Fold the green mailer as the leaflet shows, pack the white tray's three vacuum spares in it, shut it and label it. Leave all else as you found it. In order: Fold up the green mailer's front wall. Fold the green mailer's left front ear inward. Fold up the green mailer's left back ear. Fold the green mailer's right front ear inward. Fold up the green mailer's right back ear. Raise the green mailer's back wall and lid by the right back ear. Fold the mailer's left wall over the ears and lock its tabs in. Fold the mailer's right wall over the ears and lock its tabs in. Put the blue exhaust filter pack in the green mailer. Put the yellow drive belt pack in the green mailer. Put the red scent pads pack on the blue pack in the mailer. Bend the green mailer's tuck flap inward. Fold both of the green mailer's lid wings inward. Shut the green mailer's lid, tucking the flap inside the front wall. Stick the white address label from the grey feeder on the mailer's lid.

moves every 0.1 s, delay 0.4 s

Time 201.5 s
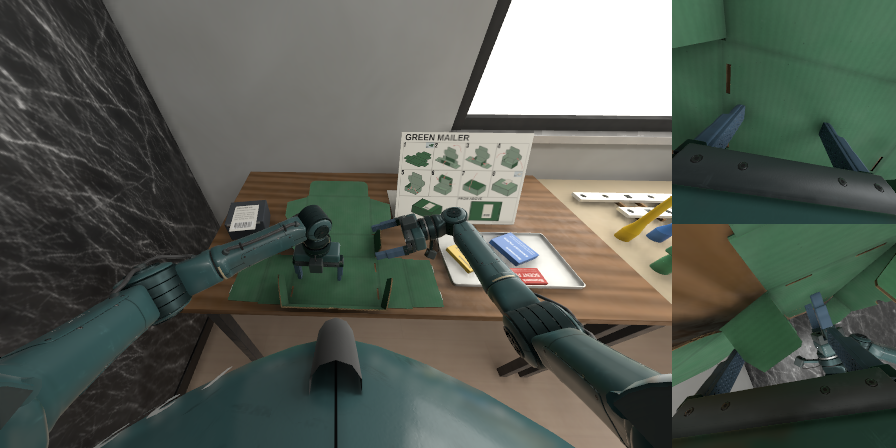C545 R527626353407536499495485401110e581598279 L486643335500600500600500495101e424588294 E500545

R499504474493498500500
R499507474492499499500
R500510475492499499500
R500513476492499499500
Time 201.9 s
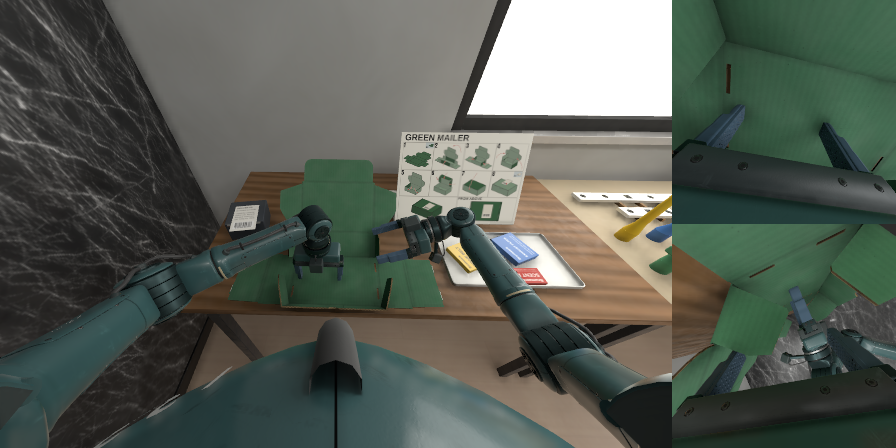C545 R526620344407536498495481402110e586601272 L487643335500600500600500495101e425588294 E500545

R501515481496499499500
R502516488504499499500
R502516496509499499496
R501516502509500498500
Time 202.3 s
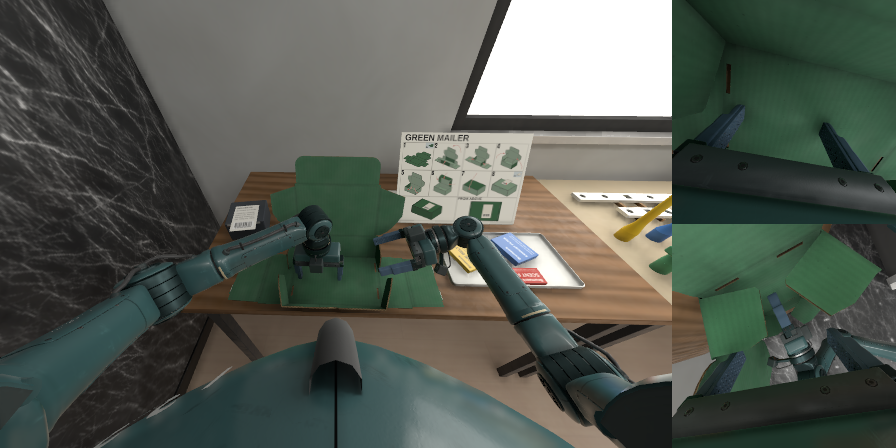C545 R526620334407535496496477403110e590604264 L487643335500600501600500495101e425588294 E500545

R499515508507500498490
R497516512505500498500
R492518512505500498497
R489520510505501498500
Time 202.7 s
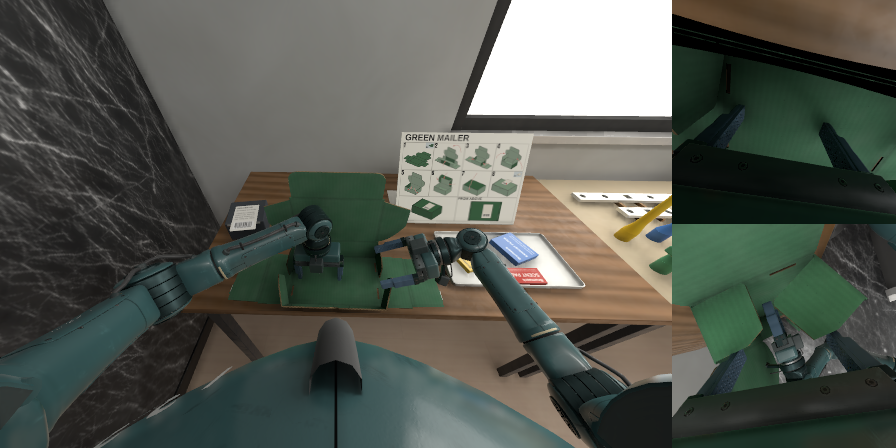C545 R526623330407536499497489401105e592606257 L487643335500600501600500495101e425588294 E500545

R490521507503500498500
R495521502500500497500
hold
hold
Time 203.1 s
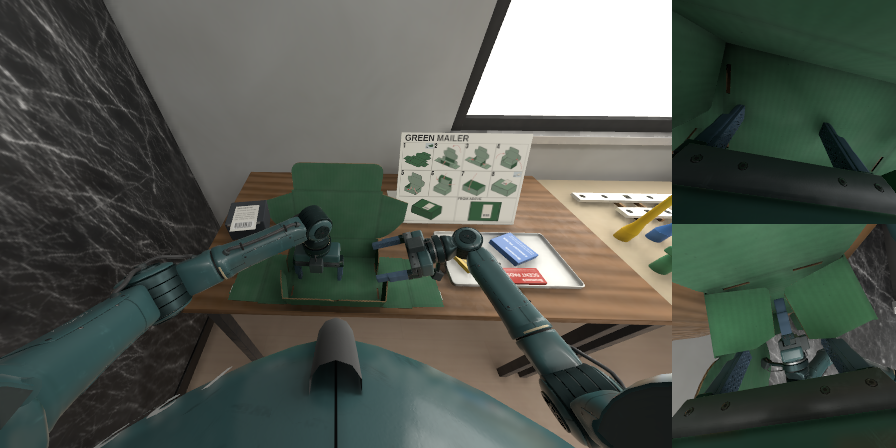C544 R524623335406535504496500400094e589607259 L487643336500600501600500495101e425588294 E500545

R501520499 L500505499500499499486
R501520500 L500492499500499499472
L500478499501500499500
R502520498 L500468501502500500472
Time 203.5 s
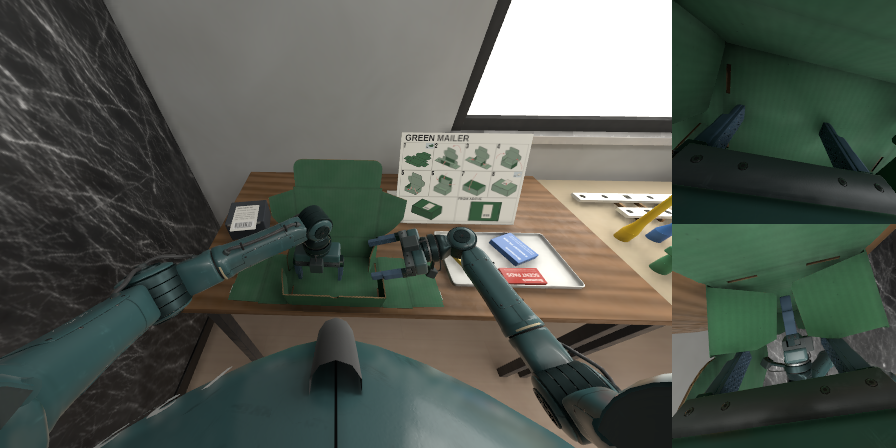C544 R522624336406535505496504400093e587607260 L487643336500600501600500495101e425588294 E500545

L500467501502500500500
L500469501501500500476
L498470500501500500500
L494472499501500500481e491488505
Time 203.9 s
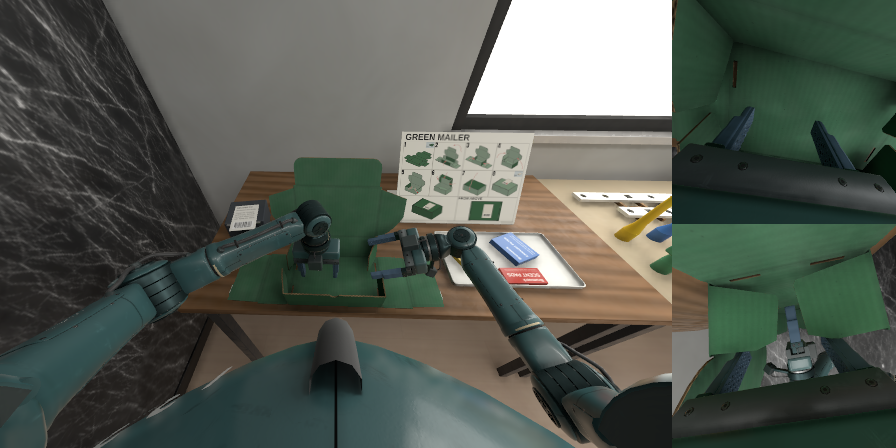C545 R522623336406534505497505400094e587607260 L487637334500600502600500495073e423587294 E500545

L483478497502500500500
L470485496502500500485
L459492494502500500500
L452497493503500500487
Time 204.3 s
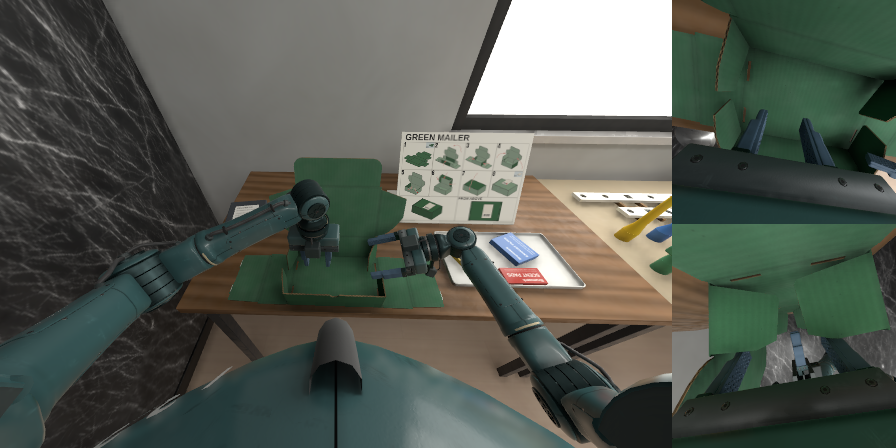C545 R522624336406534505497505400094e587607260 L486623333500600505600500495040e422583296 E500545

L449500492503500500500
L449501492502500500489
L449505493502500501500
L450511493502500501500
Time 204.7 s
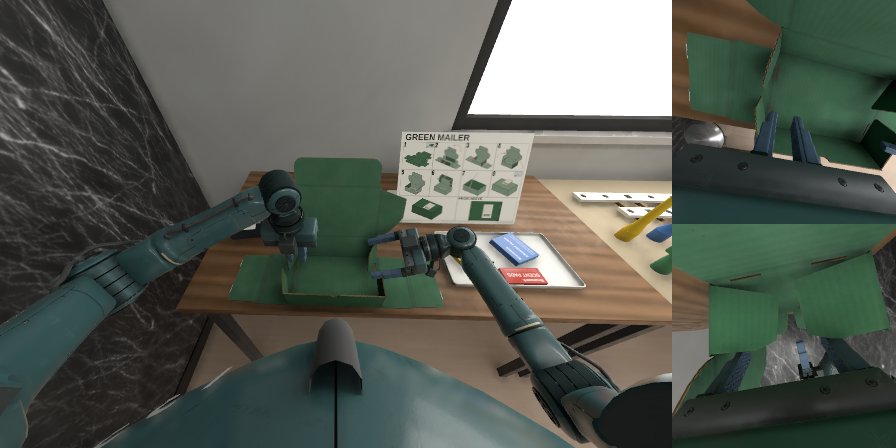C545 R522624336406534505497506400094e587607260 L472617331501600509600500495016e410580293 E500545

L452519494502500502500
L455526494502500502500
L458531495502500502500e476488469
L460532495501500502500
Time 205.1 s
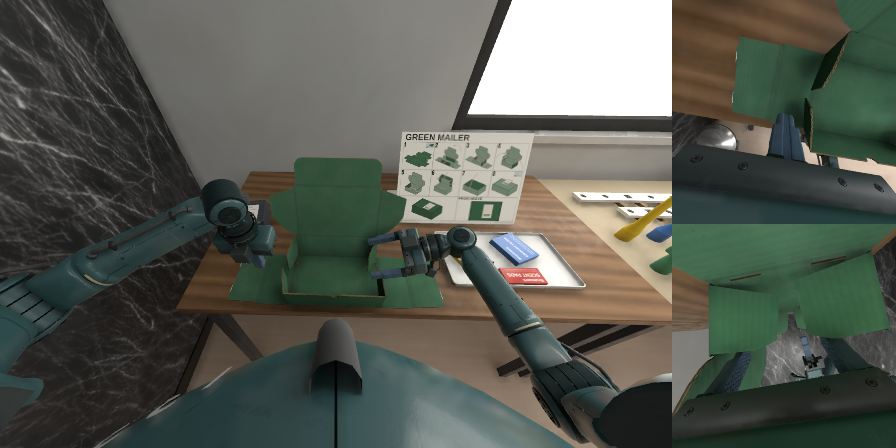C545 R522624336406534505496506400094e587607260 L450617327500599513600500495000e391577281 E500545

L467532497501500502500
L475530498501500502500
L486525500
L495519502
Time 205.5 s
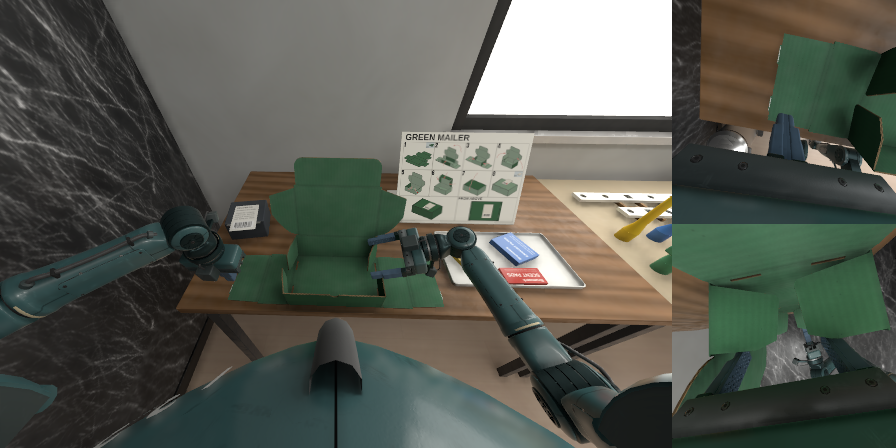C545 R522624336406534505496506400094e587607260 L430628324498599517600503495000e378573266 E500545

L500517503
L501515502
L500510502
hold
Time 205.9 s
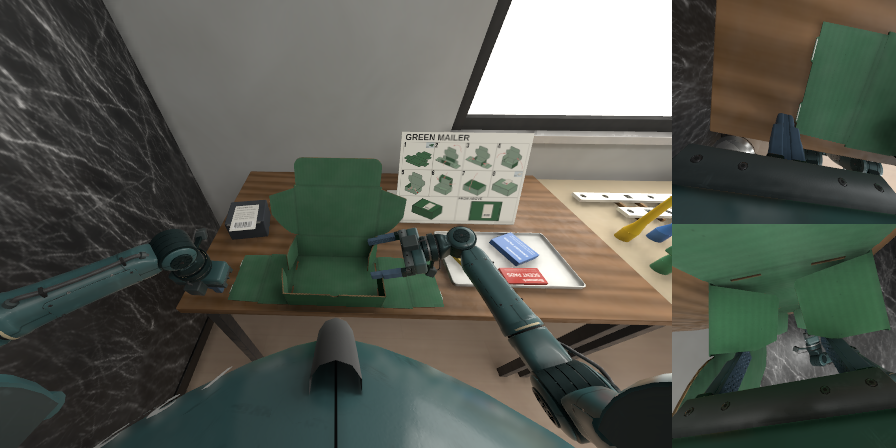C545 R522624336406534505496506400094e587607260 L421640323496598518600505495000e374572259 E500545

hold
L504505502
L507504502
L511503502
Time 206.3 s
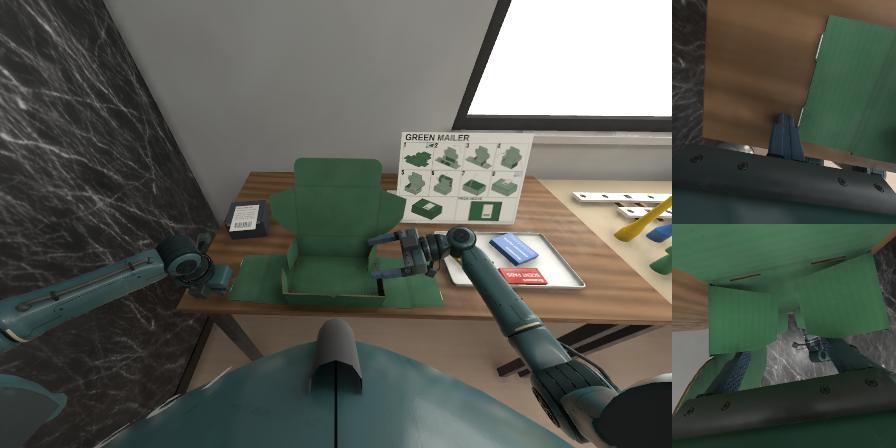C545 R522624337406534505496505400094e587607260 L421643324496598518600505495000e375574260 E500545

L514503502
L510503502
L507502502
L505496502
L506489502500500498500
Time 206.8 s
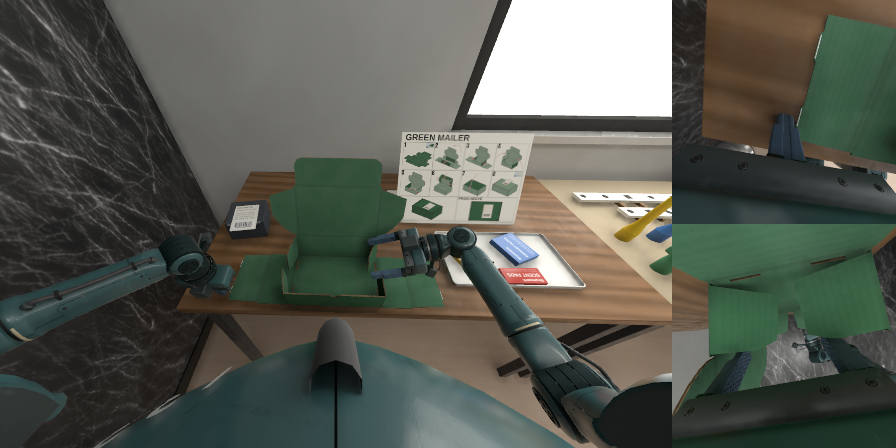C545 R522624337406534505496505400094e587607260 L422643324495598518600506495000e376574261 E500545

L507483501500500497500
L509482501500500495500
L512484501500501493500
L514485502500501492500
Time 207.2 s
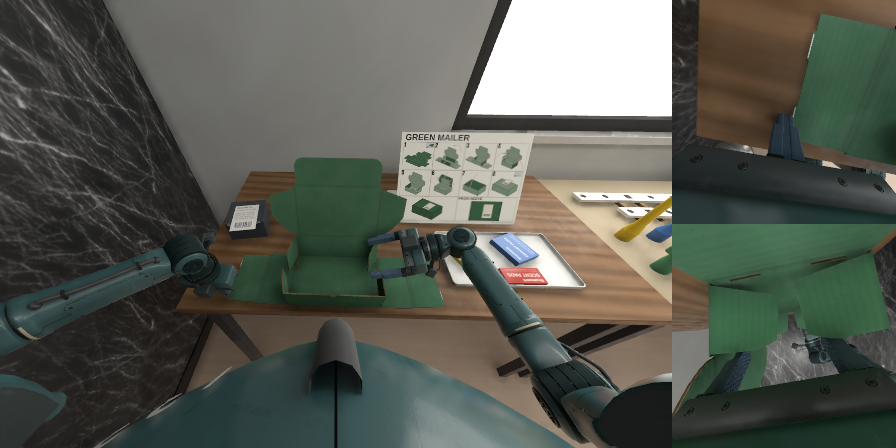C545 R522624336406534505496506400094e587607260 L424643324495598517600506495000e376575261 E500545

L516486502500501490500
L518487501499500487500
L519490501499500484500
L520493501499500482500
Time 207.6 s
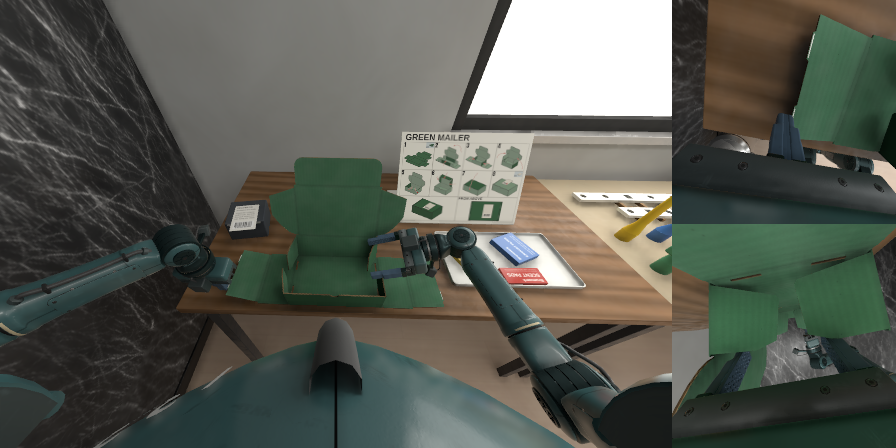C545 R522624336406534505496506400094e587607260 L425636324500598517600501496000e375572260 E500545

L519499501499500481500
L517504501499501480500
L512508502499500481500
L508507502499500481500
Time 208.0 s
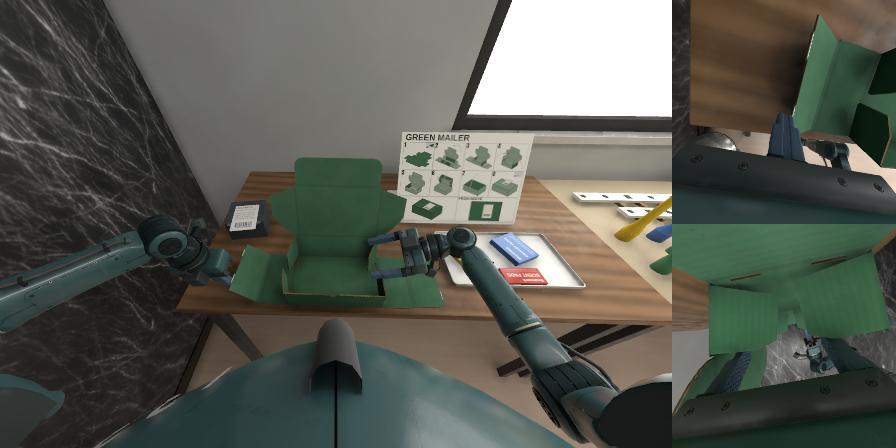C545 R522624337406534506496506400094e587607260 L430630324515597517599485495000e373569259 E500545

L507509502499500481500
L506510502499500482500
L508509501499500483500
L510506501499500485500
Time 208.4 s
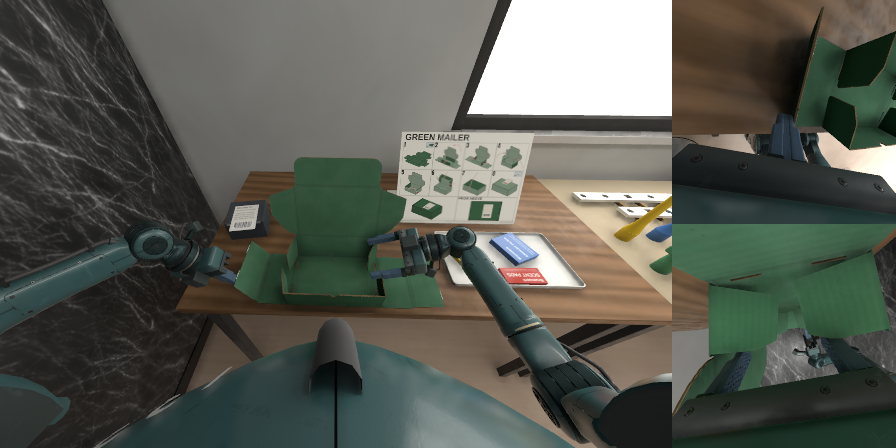C545 R522624336406534505496506400094e587607260 L436630324541590515591459495000e371569255 E500545

L511500501500500490500e502505499
L511493501e499498501
L512489501500500499500
L512488501
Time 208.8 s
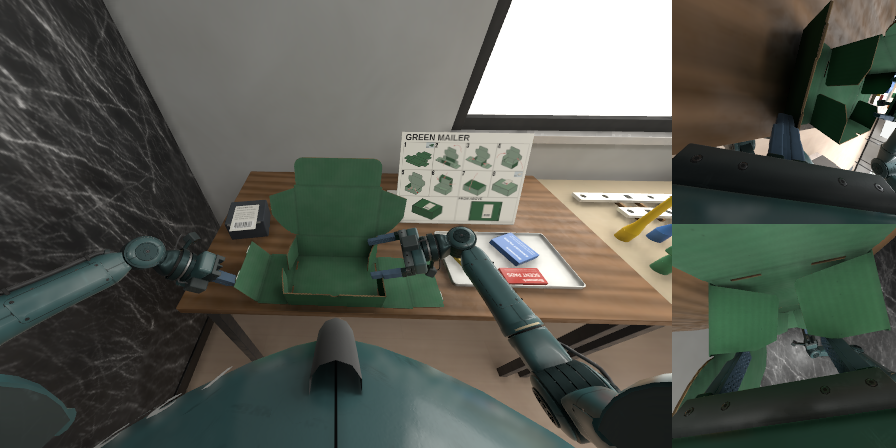C545 R522624336406534505496506400094e587607260 L438633324564576514577436496000e372572251 E500545

L512489501
L513489501
L514490501
L513491501
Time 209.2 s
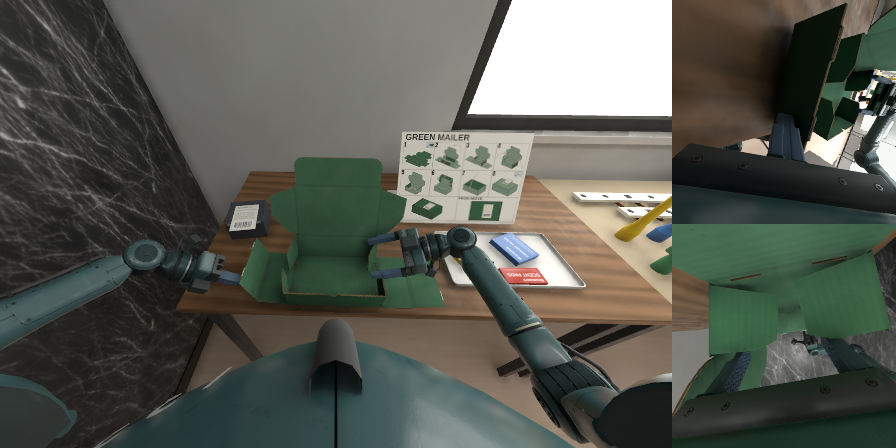C545 R522623337406534505496506400094e587607260 L442631324570570514571429496000e372572251 E500545

L509495501
L504498501
hold
hold
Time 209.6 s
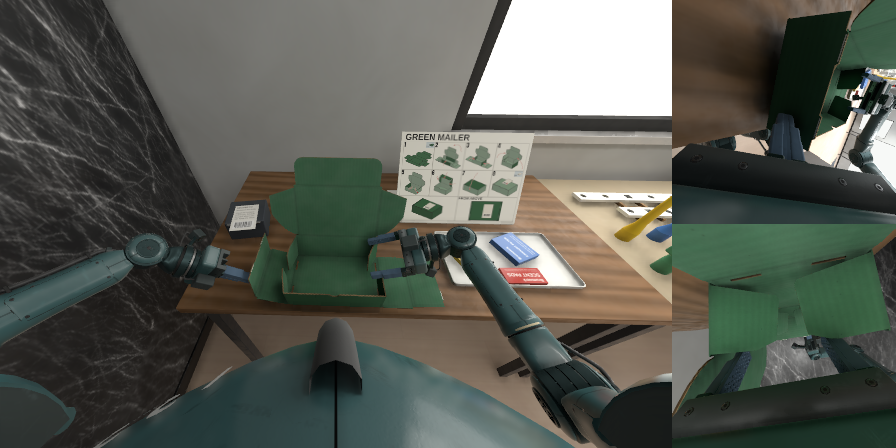C545 R522623337406534505496506400094e587607260 L446626324570570514571429496000e372571252 E500545

L504500501
L507499501499500500514
L507500501
L506502501500500500526
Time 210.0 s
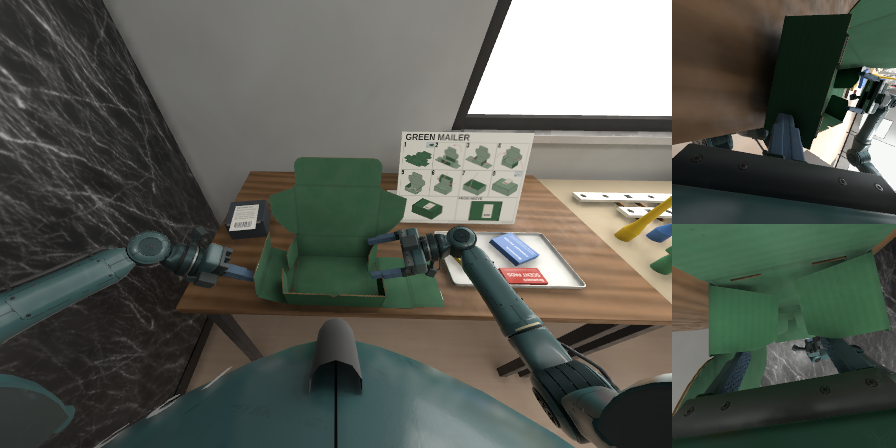C545 R522623336406534505496506400094e587607260 L448624323570569514571429496000e372571253 E500545

L505503502500500499500
L505503502500500499522
L506502502
L509500502500500500519
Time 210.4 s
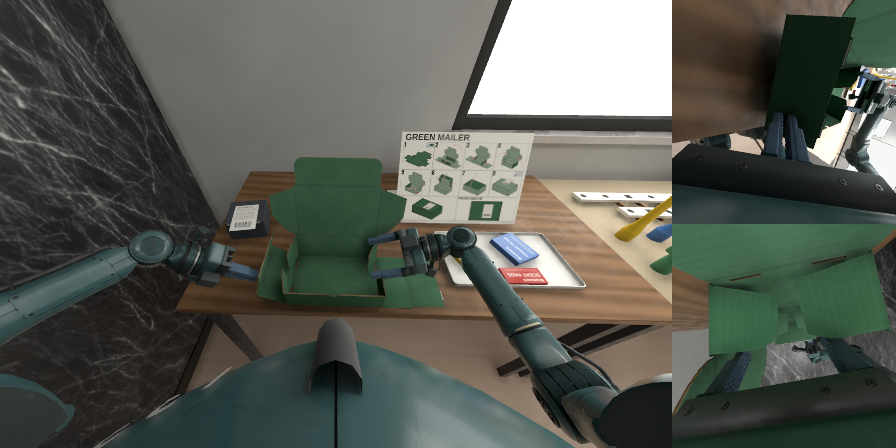C545 R522623336406534505496506400094e587607260 L449624323571569514570429497010e372572253 E500545

L513498502
L516497502499500500518
L518499502
L518501502499501501500
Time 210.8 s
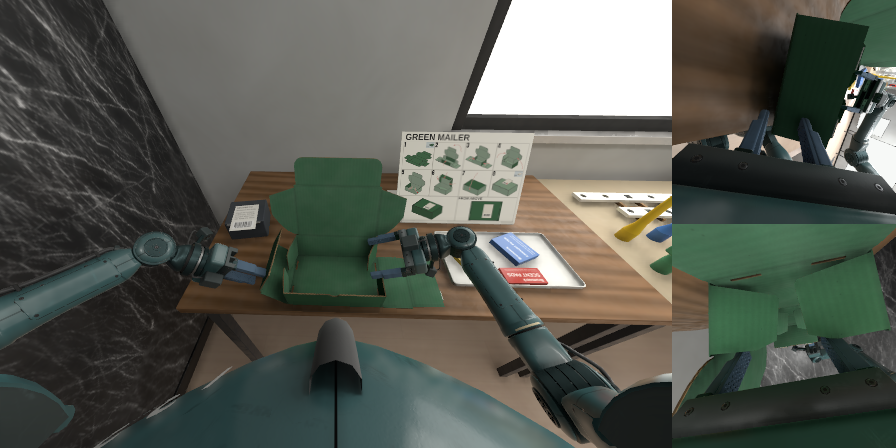C545 R522623336406534505496506400094e587607260 L451624323571568514570428496041e373573254 E500545

L517503502498502501500
L517504501498502501500
L517504501498501502500
L517504501497501504496
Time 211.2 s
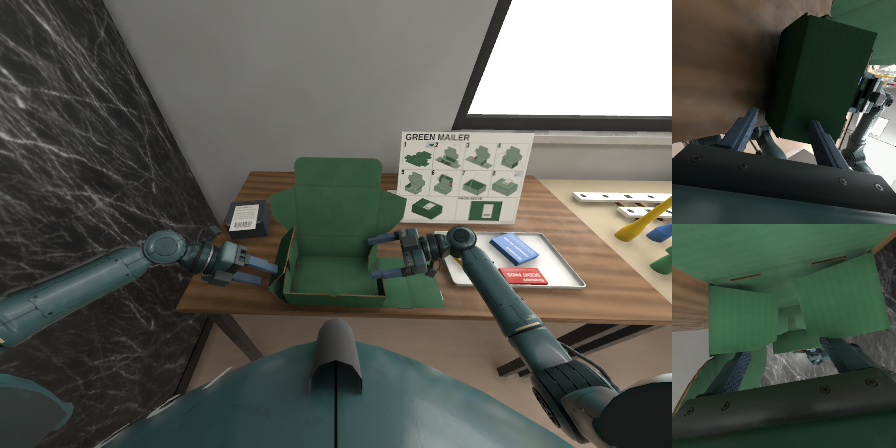C545 R522623336406534505496506400094e587607260 L457623323572568514569428496068e375575256 E500545

R503521498497500497500 L515504501497503509500
R503522499500501496490 L512505501496504514500
R503523499501501496500 L511505501496503517500
R502524498501501496482 L511505501496503517496
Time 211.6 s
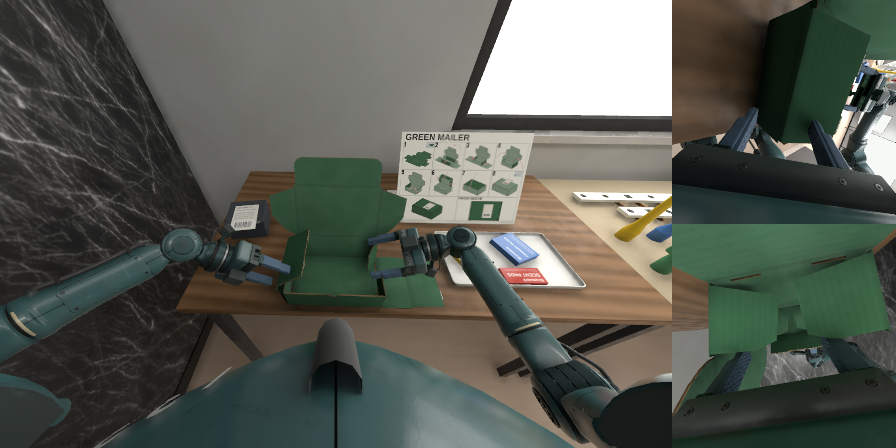C545 R522623336406534505496506400094e587607260 L464624323571569510570429496068e378578261 E500545

R502523499500501496500 L508504501498502511500
R503523500500502496500
hold
hold
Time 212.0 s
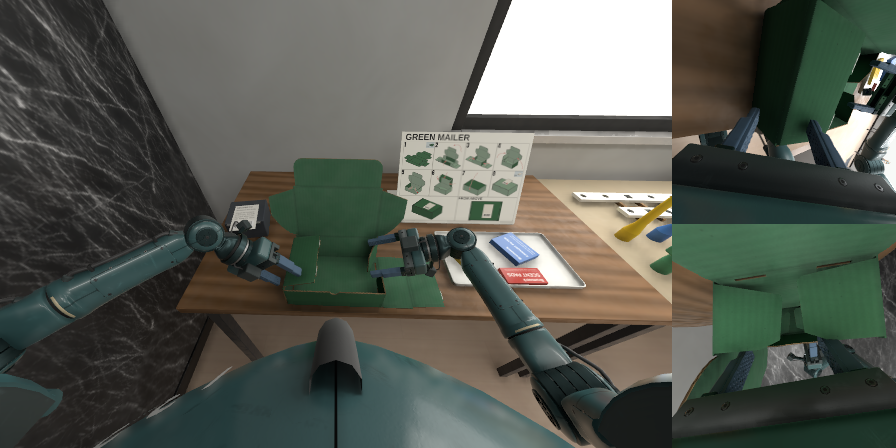C545 R522624337406534507496511401083e587608259 L470625323558581504581442496064e384580270 E500545

R502522501497501497490
hold
hold
hold
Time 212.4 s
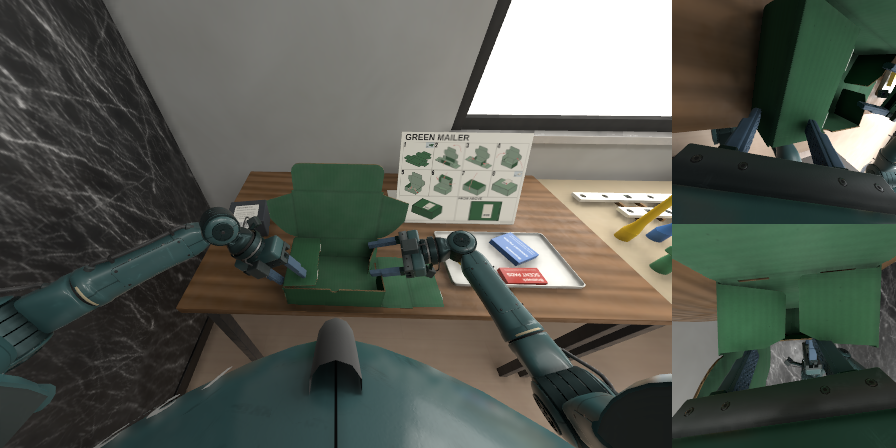C545 R522625337406534509496515401072e587608258 L472625323550586502586450496060e387580274 E500545

hold
hold
L501505503496501508500
L502507504493502515497
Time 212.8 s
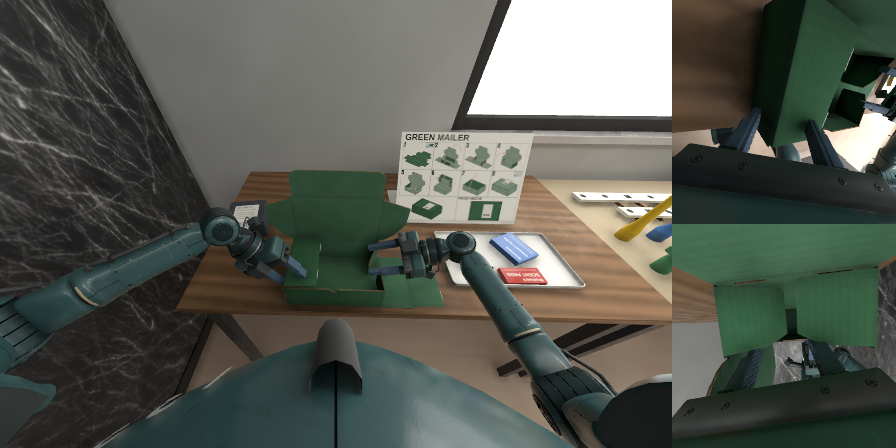C545 R522625336406534509496514401062e587608258 L472625323551586502586450496060e387580274 E500545

L504507505493502517500
L503507505493502518496
L501507504492502518500
L499509503492502517496
L498510502491502516500
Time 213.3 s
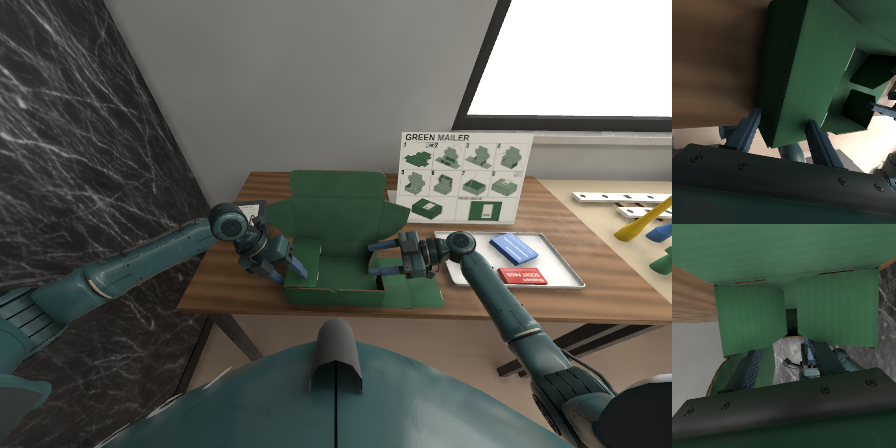C545 R522625337406534509496514401062e587608258 L472626323541591497591458497060e391580279 E500545

L498511501490502515495
L498514499488502512500
L496517498486502508494
L495515497485501505500
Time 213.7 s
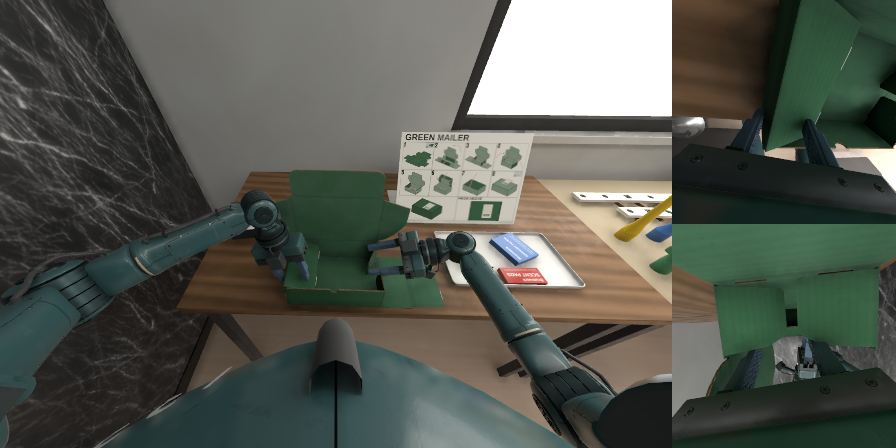C545 R521625337406534509496514401062e587608258 L472628324518597486598482497052e401579289 E500545

L494511497485501503487e513500506
L493507498488501501500
L491503500492500501500
L491503500496500501485
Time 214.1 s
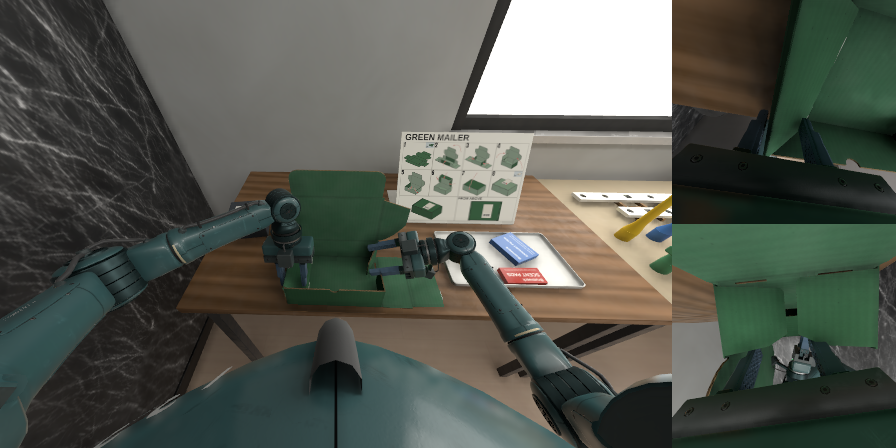C545 R521625336406534509496514401062e587608258 L471633323501595470600498495041e411579295 E500545

hold
L494503500499500502500
hold
hold
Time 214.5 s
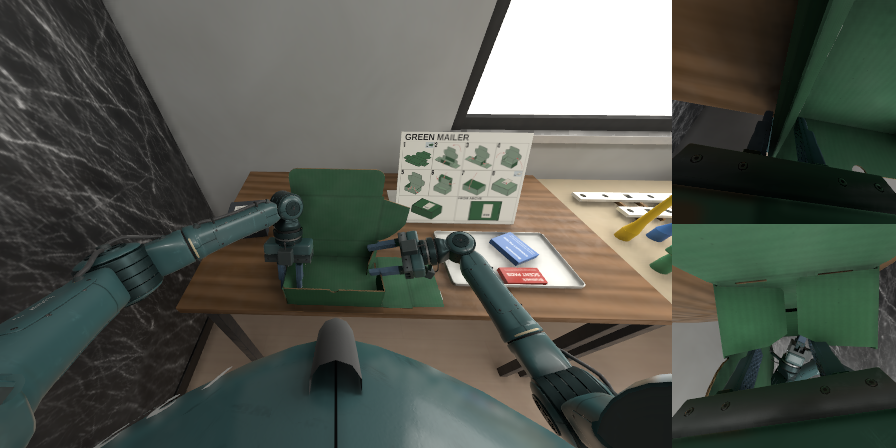C545 R521625336406533508496514401062e586608258 L469635322499589455600499495030e415579297 E500545

L496502500499500501494
hold
hold
hold
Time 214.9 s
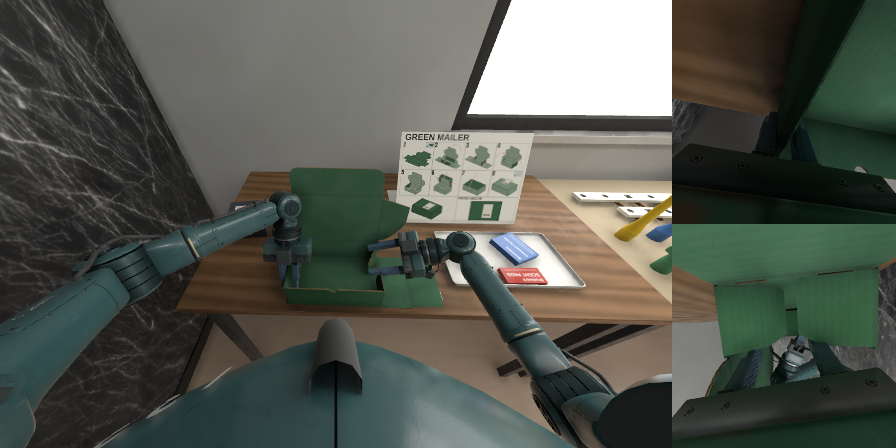C545 R521625336406533508496514401062e586608258 L468635322499589454600499495018e415579297 E500545

L496502500
L495502500
hold
L495502500499500501497
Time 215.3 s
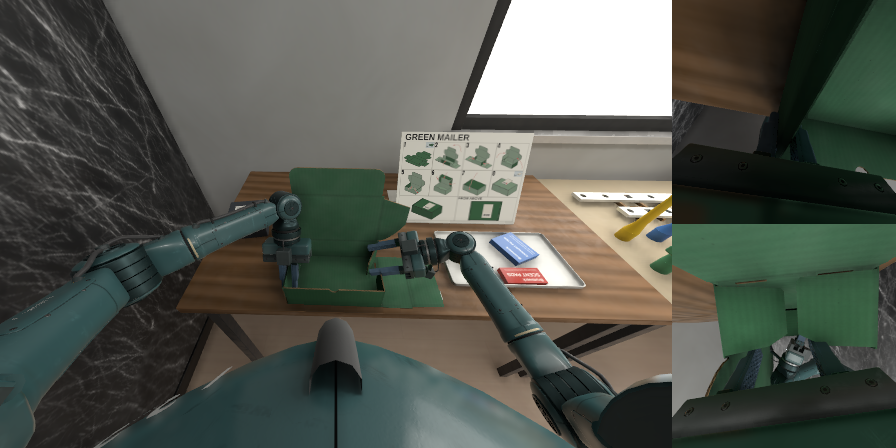C545 R521625336406533508496514401062e587608258 L468635322499589454600499495016e415579297 E500545

L496501500499500502497
L496501500498500502497
L496501500498500501497
L496502500499500501497
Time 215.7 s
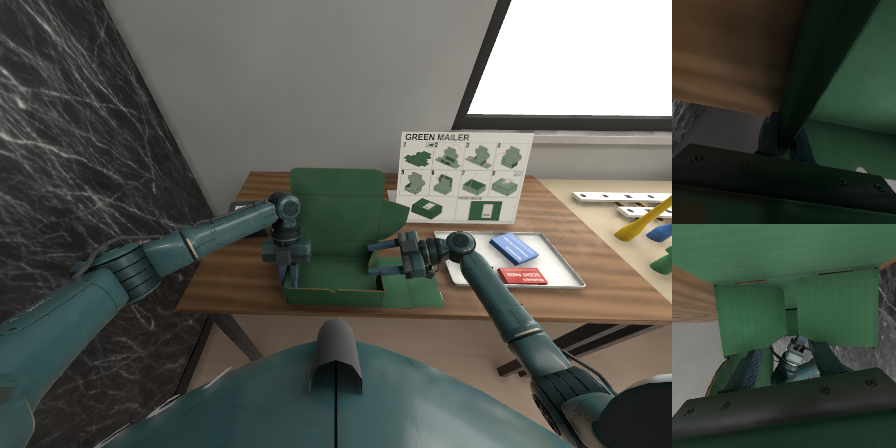C545 R521625336406533508496514401062e586608258 L468635322499589454600499495014e414579297 E500545

L496501500499501501497
L496501500499501501497
L497501500499500501497
hold
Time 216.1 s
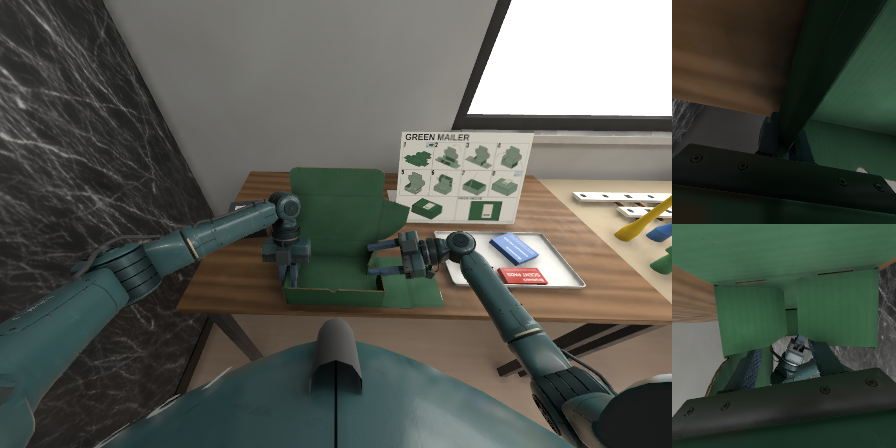C545 R521625336406533508496514401062e586608258 L468635322499589454600499495013e415579297 E500545

hold
L497501500499500501497
hold
L498504500
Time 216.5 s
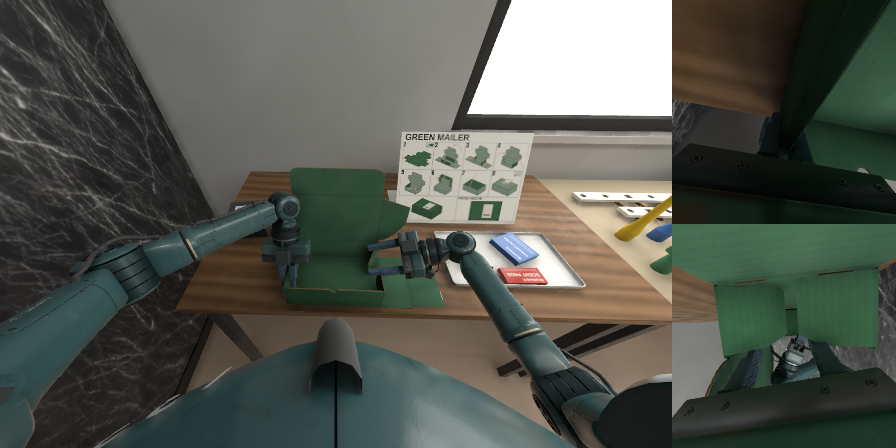C545 R521625336406533508496514401062e586608258 L468635322499589454600499495011e414579296 E500545

L498507500
L499510500
L499514499
L499518499
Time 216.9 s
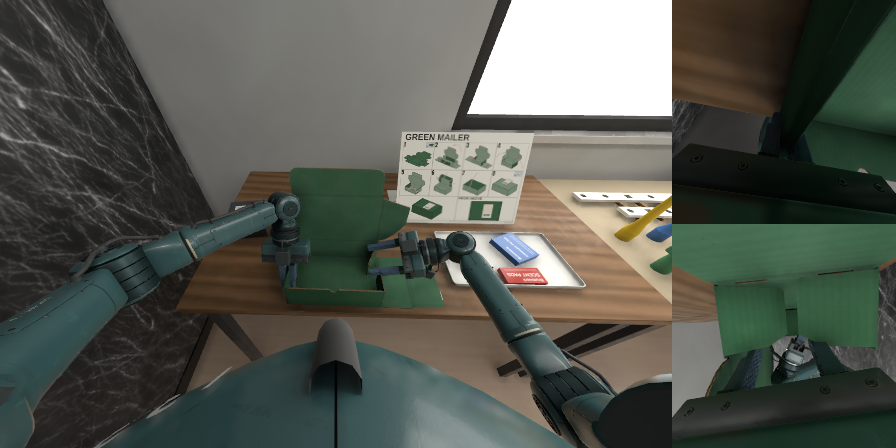C545 R521625336406533508496514401062e587608258 L467635322498589454600499496010e414579296 E500545

L499520498
L499521498
L498522497
L498524496
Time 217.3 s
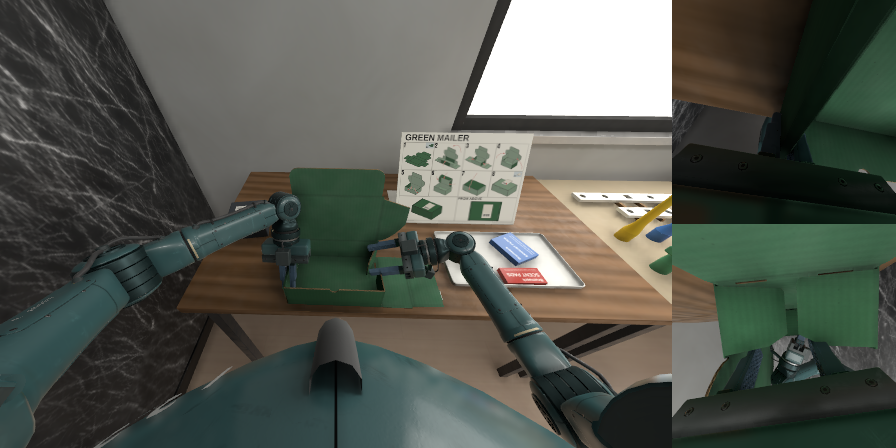C544 R521626337406534509496514401062e586608259 L467636322498589454600500495010e415579297 E500545

L498526495
L498525494
L498524494495500500504
hold
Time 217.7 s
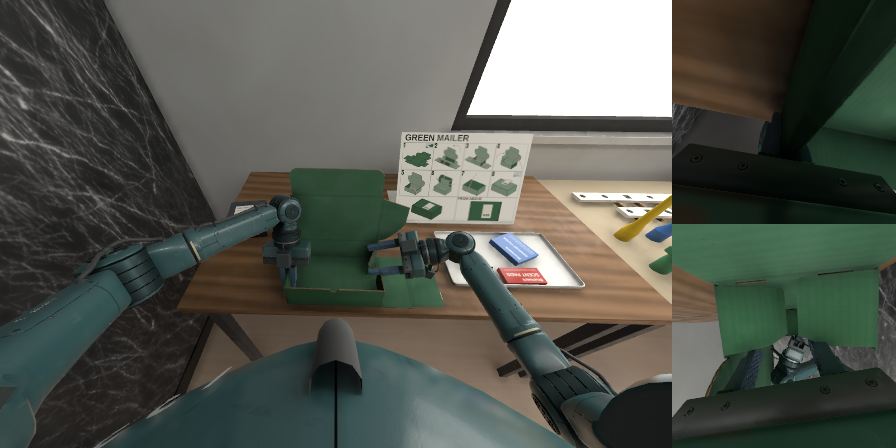C544 R521626337406534509496515401061e586608259 L467638323498589455600500495009e415580297 E500545

hold
hold
hold
L497519491
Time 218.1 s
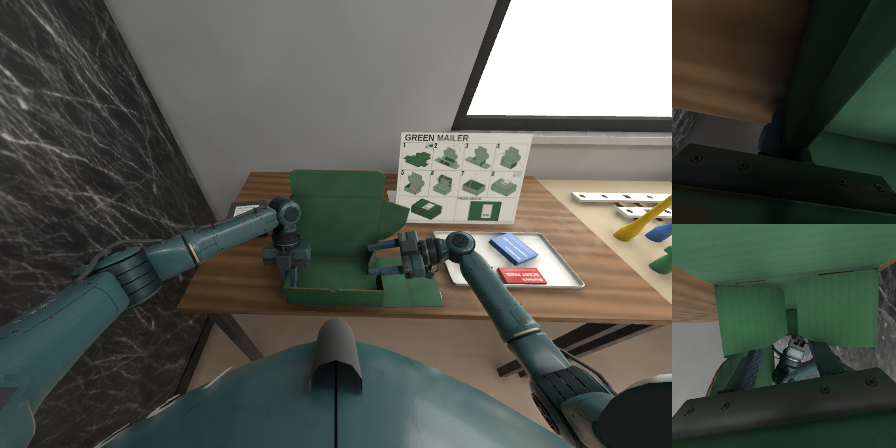C544 R521626337406534509496515401061e586608259 L467639323498591458600500495013e415581297 E500545

hold
hold
L497519491490501502487
hold
